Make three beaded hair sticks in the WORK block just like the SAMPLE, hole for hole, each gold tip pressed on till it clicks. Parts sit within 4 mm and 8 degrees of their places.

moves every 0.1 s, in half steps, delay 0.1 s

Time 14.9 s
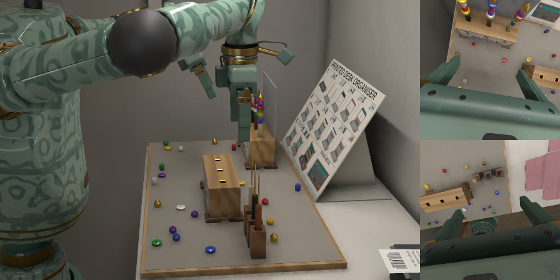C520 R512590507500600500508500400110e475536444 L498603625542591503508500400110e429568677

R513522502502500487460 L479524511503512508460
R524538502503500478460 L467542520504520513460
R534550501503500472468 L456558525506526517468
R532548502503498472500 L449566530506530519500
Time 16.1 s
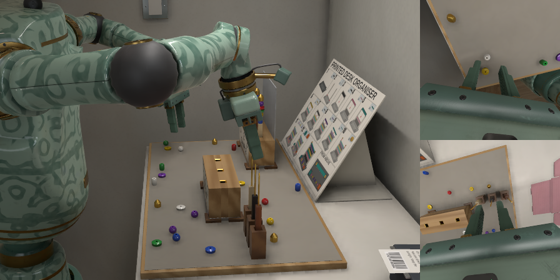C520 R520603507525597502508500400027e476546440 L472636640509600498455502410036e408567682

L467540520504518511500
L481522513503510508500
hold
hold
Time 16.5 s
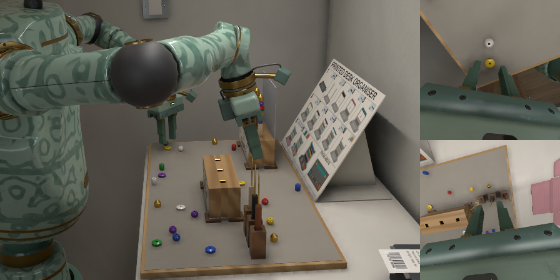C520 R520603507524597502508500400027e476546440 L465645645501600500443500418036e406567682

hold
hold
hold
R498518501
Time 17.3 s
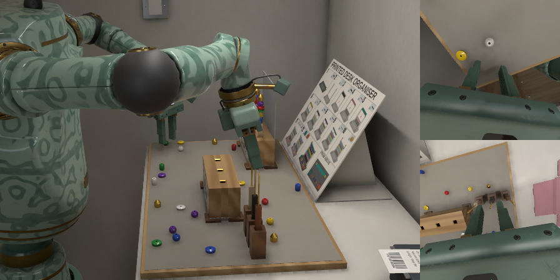C520 R520609507524597502508500400027e476550440 L465645645500600500443500418036e407567682

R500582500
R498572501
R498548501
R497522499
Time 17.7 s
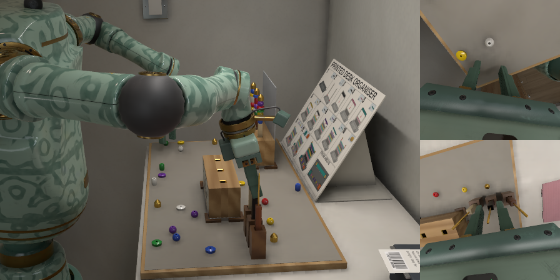C520 R520625507524597502508500400027e478558441 L465645645500600500443500418036e407567682

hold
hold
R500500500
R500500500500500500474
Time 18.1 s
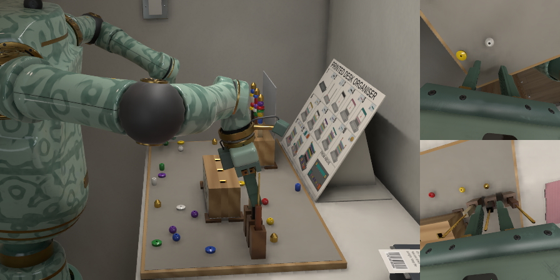C520 R520628507524597502508500400027e478560441 L465645645500600500443500418036e407567682

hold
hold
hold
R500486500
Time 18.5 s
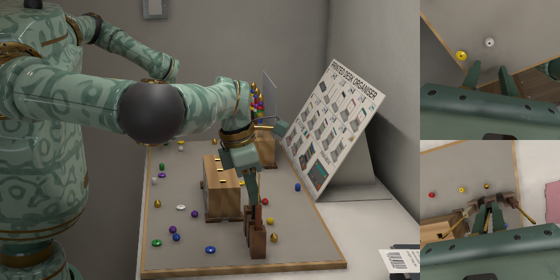C520 R520628507524597502508500400010e478560441 L465645645500600500443500418036e407567682

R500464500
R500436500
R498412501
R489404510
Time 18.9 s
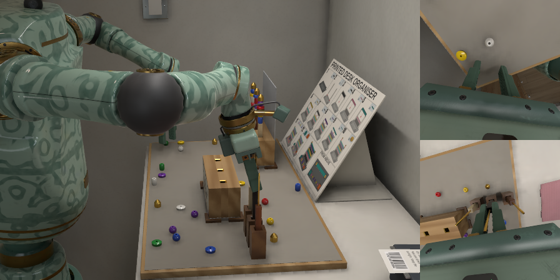C520 R520618507525597502509500400010e477556441 L465645645500600500443500418036e407567682

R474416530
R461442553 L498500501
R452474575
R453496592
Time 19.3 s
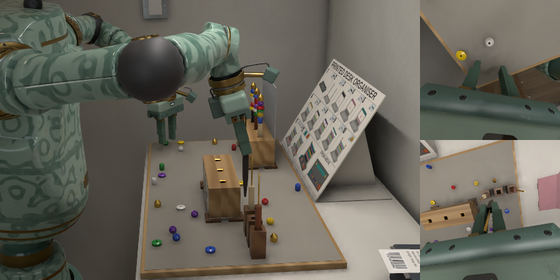C520 R514603515525597502508500400010e478545444 L464646645500600500443500418036e407567682

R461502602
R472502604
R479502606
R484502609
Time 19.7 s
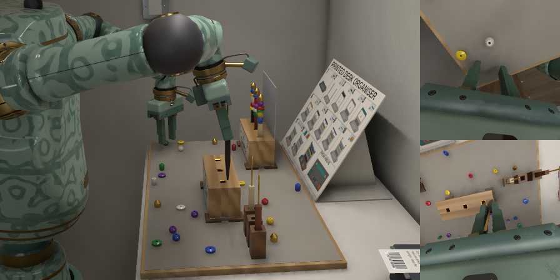C520 R507603537524597502508500400010e484540462 L464646645500600500443500418036e407567682

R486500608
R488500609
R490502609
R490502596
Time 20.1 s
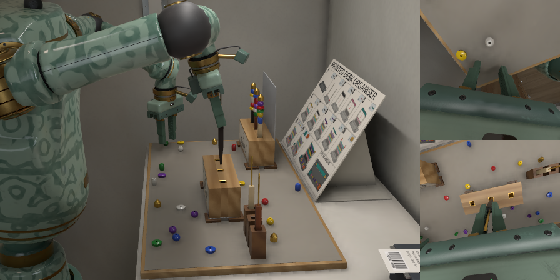C520 R504604560524597501508499400010e487539485 L464646645500600500443500418036e407567682

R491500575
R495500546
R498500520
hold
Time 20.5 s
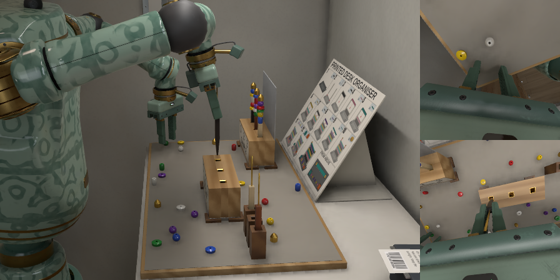C520 R502604574524597502508500400010e485539500 L464646645500600500443500418036e407567682

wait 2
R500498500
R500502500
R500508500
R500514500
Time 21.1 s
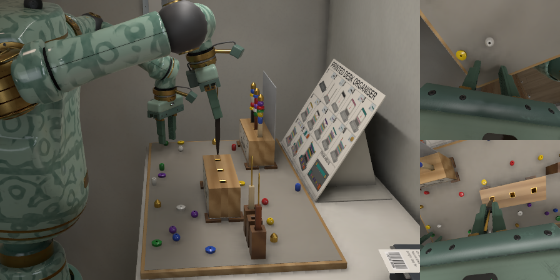C520 R502604574525597502508500400010e485540501 L464646645500600500443500418036e406567682

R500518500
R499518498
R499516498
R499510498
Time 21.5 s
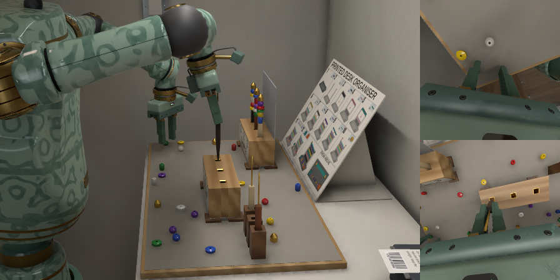C520 R502608574525597502508500400010e486542501 L464646645500600500443500418036e406567682

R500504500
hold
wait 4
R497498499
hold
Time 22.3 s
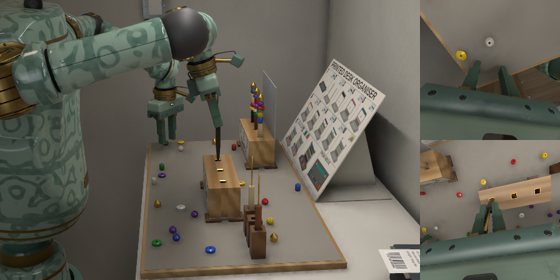C520 R503609574525597502508500400010e486543501 L464646645500600500443500418036e406567682

hold
hold
L510494511
R500502500 L522492526
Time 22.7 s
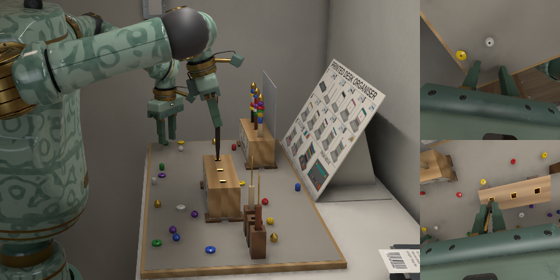C520 R502609574525597502508500400010e486543501 L465646645500600500443500418036e406567682

R500520500 L535492547
R500542500 L543500557
R498558501 L534518545
R498560501 L518536523
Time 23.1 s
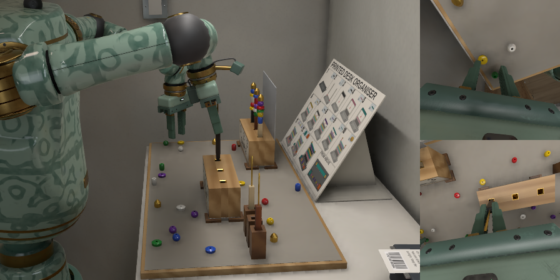C520 R503615574525597502508500400010e487545502 L472645655500600500443500418036e408568682

R497548499 L505536509
R497530499 L501526502
R499514498 L497512499
R497506499
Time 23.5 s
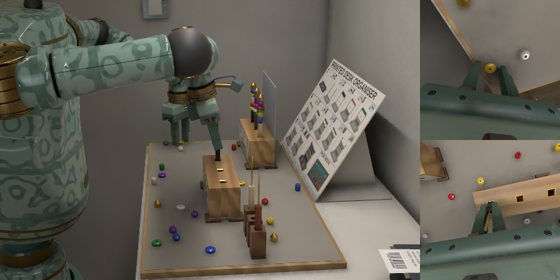C520 R502624574525597502508500400010e487552502 L474652657500600500443500418036e410571681

hold
hold
L500500500
R500500500501500502514 L500500500500502500464
hold
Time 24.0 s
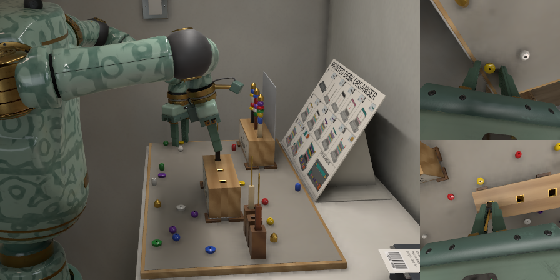C520 R502625573525597502508500400010e487552502 L474652657500600500443500418036e410571681

hold
hold
R498488501 L499488498500498500500
R499468498 L502466493
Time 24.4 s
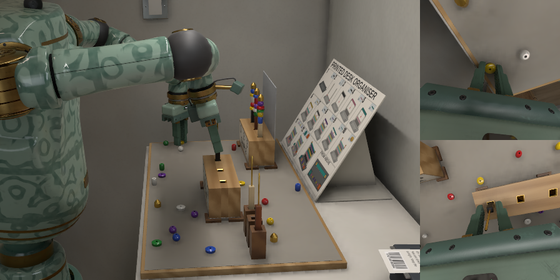C520 R502625574524597502508500400024e487553502 L474652657500600500442500418019e410571681

R499442498 L508444474500494500500
R499420498 L517434446500492500500
R501406496498500501500 L524434422500490500500
R504404486499500503500 L527440413500490500500
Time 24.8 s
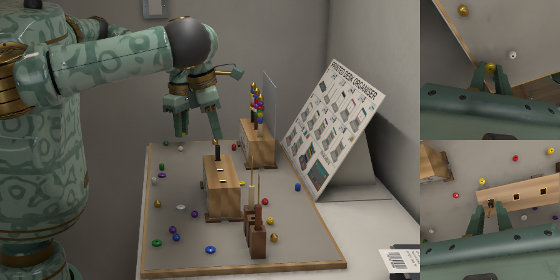C520 R502614573524597503508501400024e487546501 L475642651500600500445500416019e411570681

R509418463498500507500 L530446408500490500500e570516483
R518444435499500511500 L531448405500488500500
R526468413499500511503 L531448405500488500500
R529486404498500511500e507506415 L529448406500490500500
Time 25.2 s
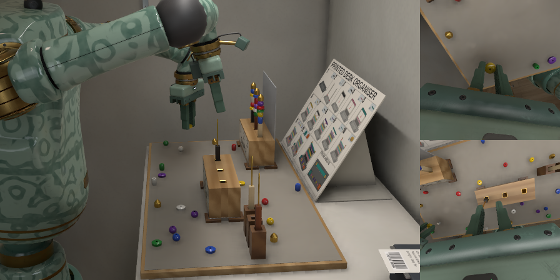C520 R504597566520598502508500400024e486536493 L482630632501600500452500412019e425573678

R527496404498500511500 L527450406500490500500
R527504404498500511500 L529450406498488501500
R528508402498502511500 L529450406498488501500
R530508401498502511500 L531448405499490498500
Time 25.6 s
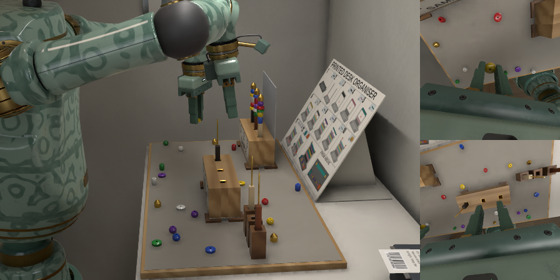C520 R510596546512599501509500400027e486538475 L488620613500600500459500409019e444572669

R527512404499500511500 L530448408499490498500
R526516407499500511500 L528448408498490501500
R520520421497500510500 L527448406498488501500e566462427
R514528447498500507500 L529448406499488498500e560462423
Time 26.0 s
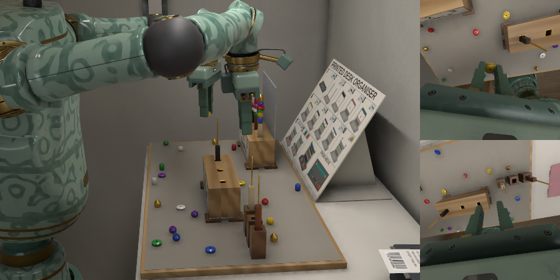C520 R517598526504600501508501400027e484542460 L495609593500600500466500406019e461564656

R507526472499500504500 L527454417499492498500
L521462436498494501500
L510476461498496501500
L502490482499498498500
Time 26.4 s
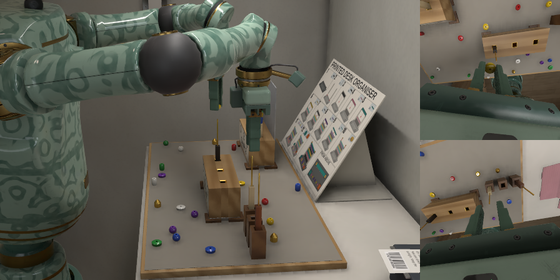C520 R519603518500600500508500400027e483546455 L501599575500600501473500404019e471556640

hold
hold
hold
hold
hold
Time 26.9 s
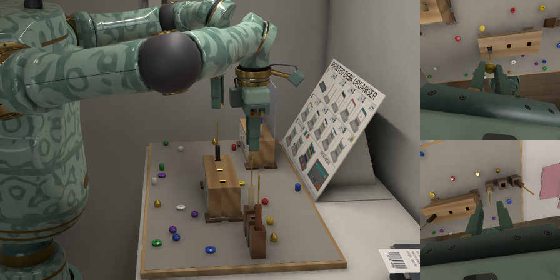C520 R519603518500600500508500400027e483545455 L501598573501600500474500404019e472555638

L499500503
hold
hold
hold
L494522500
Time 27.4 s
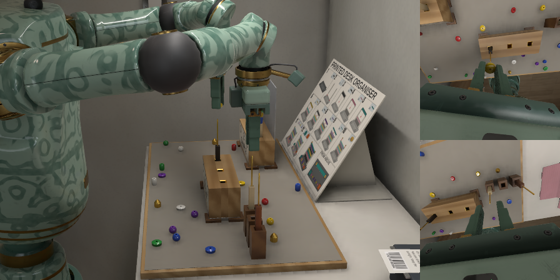C520 R519603518500600500508500400027e483545455 L501598574500600500474500404019e472555639

L490544501
L494540502
L503524501
L504514499
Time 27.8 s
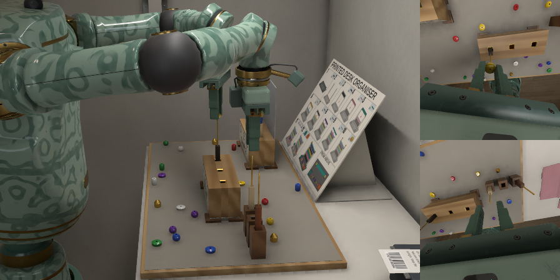C520 R519603518500600500508500400027e483546455 L501605574500600500473500404019e472559640

L504510499
hold
hold
hold
hold
